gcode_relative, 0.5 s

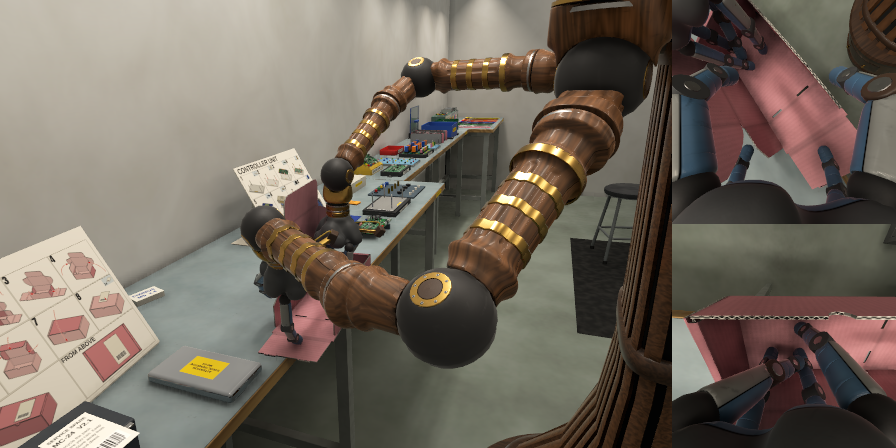R 632 38 831, 2 2 -100, 60 80 2, 0, tips 0 28 160, 31 3 189, -1 37 191, -31 3 190. L 612 239 878, 10 -62 -78, -99 -14 -1, 163, tips 0 91 179, 91 0 179, 0 -91 179, -96 4 177. Base. Camera 98 1080 1362, 44 -85 -31, -89 -45 -4

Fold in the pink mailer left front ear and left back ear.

T1 G91 G1 X0.3 Y0.0 Z-0.2
T1 M100 (thumb) 0.0 -2.8 2.2
T1 M100 (index) -0.5 1.2 -0.1
T1 M100 (middle) -0.1 5.8 0.2
T1 M100 (ring) -0.3 0.0 0.8
T2 G91 G1 X-1.0 Y5.4 Z-4.0 A5.9 B0.9 C-0.1 S162.1
T2 M100 (ring) 8.0 -3.4 4.5
